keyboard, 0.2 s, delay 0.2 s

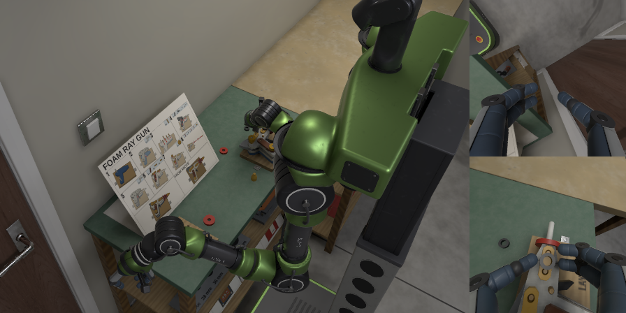R 158 1205 1286, 36 77 52, 92 -23 -31, 27, tips 0 -23 130, 12 22 131, -12 21 130. L -249 1145 593, -25 97 3, -89 -22 -39, 30, tips 0 24 146, 12 -24 146, -12 -23 146. Base. Camera 1281, 2 73 68, 100 -3 0

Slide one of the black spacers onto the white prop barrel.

R> x10 thumb 0 5 0 index 0 -5 0 middle 0 -5 0
